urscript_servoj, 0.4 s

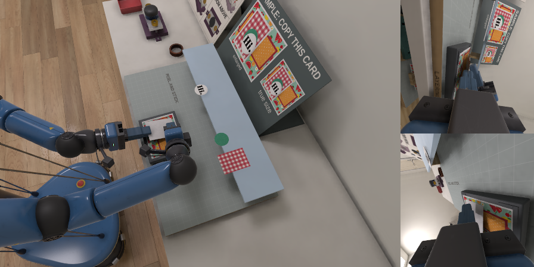R joints -2 27 73 57 -90 12, 610 -12 927, 7 84 -53, -5 -53 -85, 0. L joints -43 -6 102 -66 -47 158, 532 -2 921, 98 0 -22, 22 0 98, 0. Torso joints 672. Base. Camera 561 -385 1630, 17 41 -90, 95 -32 3
servoj([-0.0300, 0.4653, 1.2769, 0.9990, -1.5683, 0.2119]) # right
rq_move(255) # right
servoj([-0.7517, -0.0995, 1.7826, -1.1545, -0.8203, 2.7651]) # left
rq_move(255) # left
set_torso([0.672])
set_base([0.000, 0.000, 0.0000])

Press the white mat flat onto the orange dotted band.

servoj([-0.0379, 0.4644, 1.2307, 0.9987, -1.5352, 0.1776]) # right
servoj([-0.7492, -0.0986, 1.7813, -1.1511, -0.8178, 2.7633]) # left
